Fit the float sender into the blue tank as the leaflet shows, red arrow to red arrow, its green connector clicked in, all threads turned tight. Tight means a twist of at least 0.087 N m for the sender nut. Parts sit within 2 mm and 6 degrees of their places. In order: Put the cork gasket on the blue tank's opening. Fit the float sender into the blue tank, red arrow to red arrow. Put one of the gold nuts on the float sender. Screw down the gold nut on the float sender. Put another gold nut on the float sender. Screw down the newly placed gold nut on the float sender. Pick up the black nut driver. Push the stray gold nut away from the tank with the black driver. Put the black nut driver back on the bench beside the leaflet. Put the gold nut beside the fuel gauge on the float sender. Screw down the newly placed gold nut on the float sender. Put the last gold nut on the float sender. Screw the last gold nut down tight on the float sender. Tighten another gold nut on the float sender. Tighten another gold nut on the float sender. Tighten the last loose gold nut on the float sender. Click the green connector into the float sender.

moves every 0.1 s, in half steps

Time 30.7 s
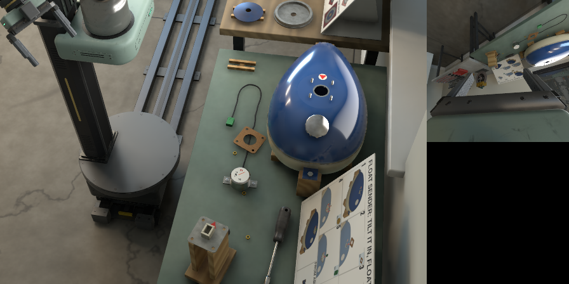C554 R397750504556572458565493576110e407675601

hold
R500502500
Re496488495
Re495478491
Re496470488
Re493468488
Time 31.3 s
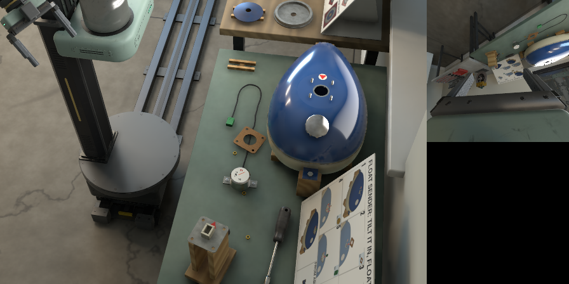C554 R397750504556572458565493576110e407671600

R500500500e493470488
Re494474489
hold
R500500500e499492496
hold
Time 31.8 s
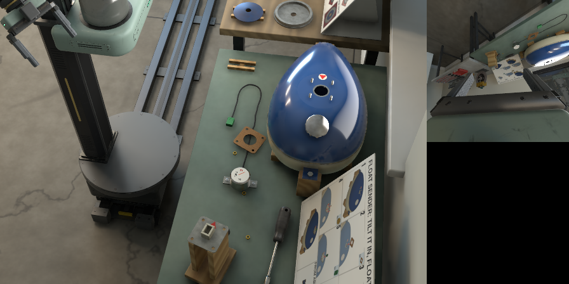C554 R397750504556572458565493576110e405665597

hold
hold
hold
R511504501500498500500
R525510503501494502500
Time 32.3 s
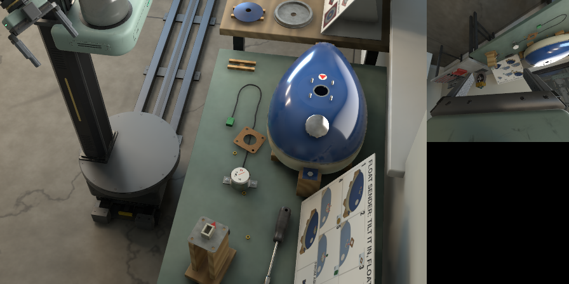C554 R399751505556572459564493577110e405665597

R548516506504486505500
R566526509503478508500
R584536513506464511500
R598542517508450517486
R603546518507436522500
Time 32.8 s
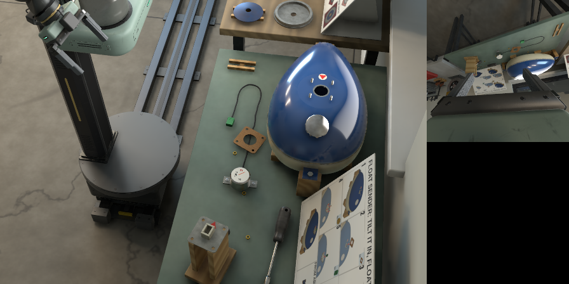C554 R421760508557580483535495594096e406665594

R601550522506428523500
R595550519503424526500
R587548520500420528500
R583548518494418528500
R578548515490420526500
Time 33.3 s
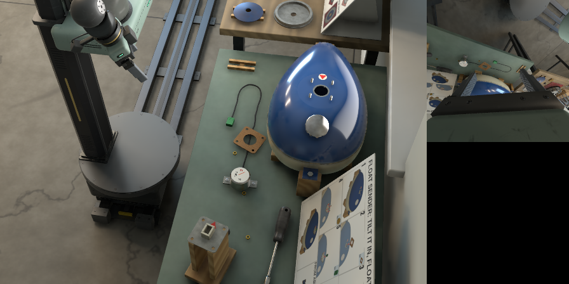C554 R446774514532593518461495592096e408667577

R573548511486420524500
R573548508482418522500e530518448
R573548506478418520500
R571548503475420517500
R572550501473420511500
